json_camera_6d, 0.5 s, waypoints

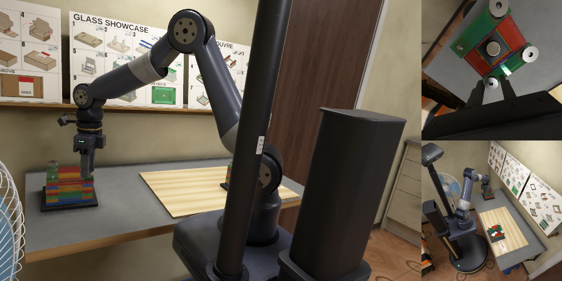R -367 89 851, -14 96 26, -7 -27 96, 36. Base. Camera 463, 14 -96 -26
{"arm": {"position": [-0.367, 0.089, 0.851], "rotation": [-0.987, -0.116, -0.109, -0.075, -0.268, 0.960], "gripper": 0.036}, "base": [0.000, 0.000, 0.000]}

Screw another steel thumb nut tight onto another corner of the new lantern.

{"arm": {"position": [-0.367, 0.090, 0.851], "rotation": [-0.653, 0.109, -0.749, -0.744, -0.276, 0.609], "gripper": 0.036}, "base": [0.000, 0.000, 0.000]}
